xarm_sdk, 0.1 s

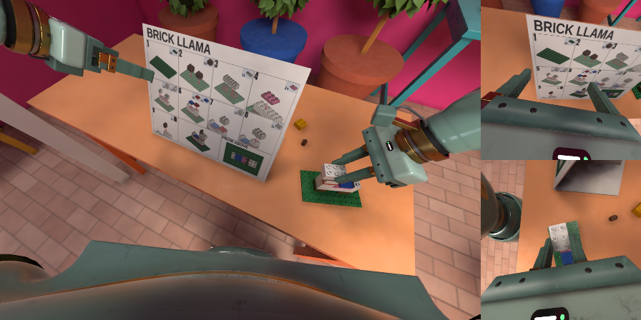R 376 -207 119, 0 43 -90, 100 -1 0, 31. L 519 273 251, 61 -35 -71, -50 -86 0, 110. Base. Camera 205 6 453, 47 4 -88, 9 -100 0
right.set_servo_cartesian([376.3, -206.8, 119.3, -179.7, -25.3, 89.3])
right.set_gripper_position(239)
left.set_servo_cartesian([519.1, 273.1, 251.4, -179.8, -44.6, -30.5])
left.set_gripper_position(850)
base.move(0.0, 0.0, 0.0)

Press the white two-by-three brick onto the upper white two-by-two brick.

right.set_servo_cartesian([377.8, -207.3, 115.1, -179.7, -24.9, 88.8])
right.set_gripper_position(0)
left.set_servo_cartesian([519.3, 273.0, 251.2, -179.8, -44.6, -30.5])
